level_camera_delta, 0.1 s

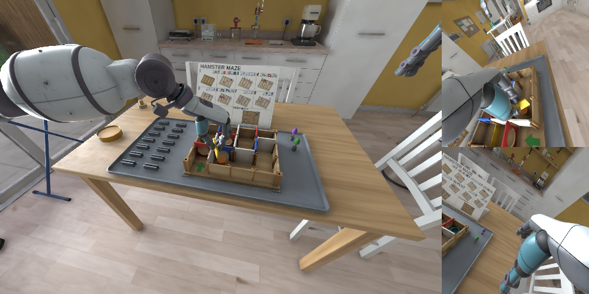R 449 111 345, 0 100 0, 21 0 98, 119, tips 21 -14 152, 30 130 154, 6 130 155. L -18 329 377, 5 100 1, -97 5 -23, 0, tips 21 -49 152, 29 -69 154, 6 -70 154. Base. Head 12 42. Camera 478, 0 67 74, 100 0 0

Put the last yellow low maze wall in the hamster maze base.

R500500500500500500500 L552499495500519499500t501487495i500509497m500504498 B500500500
